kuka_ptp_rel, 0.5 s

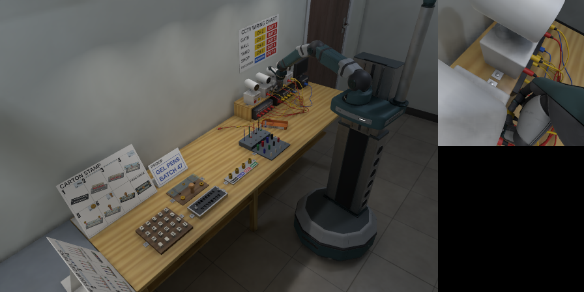R joints 101 71 59 39 82, -31 -683 131, 57 -19 -80, -82 -8 -57, 2, tips 18 33 107, 19 55 109, 7 45 63. Torso joints 778. Base. Camera 1562 763 1243, -48 -65 -59, -77 63 -6

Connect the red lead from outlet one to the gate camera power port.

PTP_REL {A1 -0.01, A2 0.04, A3 -0.07, A4 0.04, A5 0.01}
GRIP(14.0)
SET_thumb({thumb_x -1.3, thumb_y -4.5, thumb_z -0.3})
SET_index({index_x -1.2, index_y 11.1, index_z -1.1})
SET_middle({middle_x 0.0, middle_y -1.4, middle_z 9.9})
